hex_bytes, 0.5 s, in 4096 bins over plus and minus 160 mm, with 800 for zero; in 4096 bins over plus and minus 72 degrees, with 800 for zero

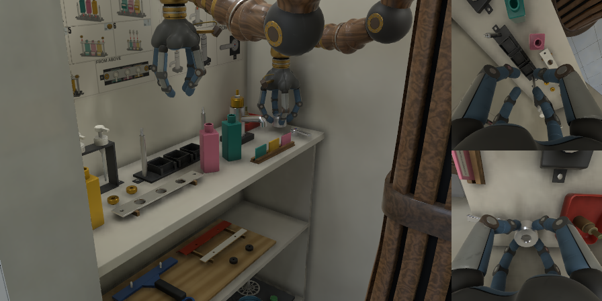R 185 457 1460, 0 100 0, -16 0 99, 42, tips 0 -30 177, 29 0 178, 0 31 177, -33 0 177. L -128 270 1137, 0 100 0, 88 0 -48, 46, tips 0 32 179, 33 0 179, 0 -33 179, -33 -1 179. Base. Camera 1354, 0 37 93, 100 1 0

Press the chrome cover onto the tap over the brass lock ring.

AB16D33847F98036C0DCA80080080080880180D800800800800800800800800800800800800C41800800800800800800800800800800800800800800800
